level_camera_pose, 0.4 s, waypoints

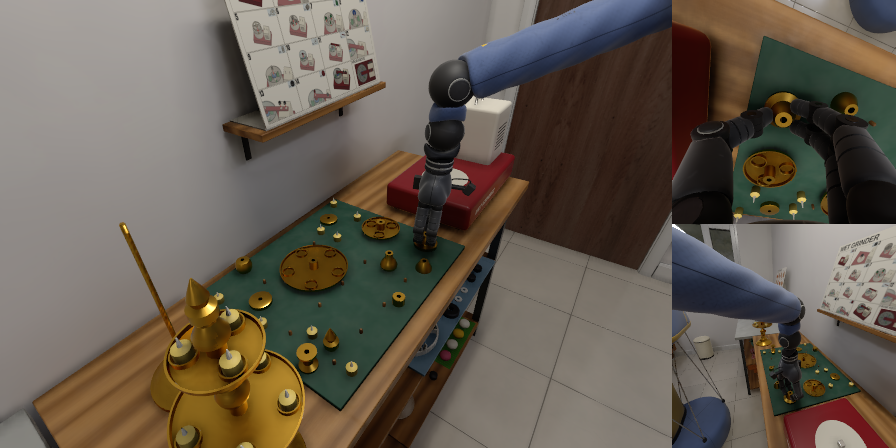R 202 548 732, -4 100 -1, -38 -2 -92, 20, tips 0 -25 175, 15 17 177, -15 18 177. Base. Camera 1373, -3 57 82, 100 5 0
R551637433496600499462498408020t500500500i500500500m500500500 B500500500

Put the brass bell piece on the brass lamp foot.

R550628431496600500462498408005t500527488i500480492m500479491
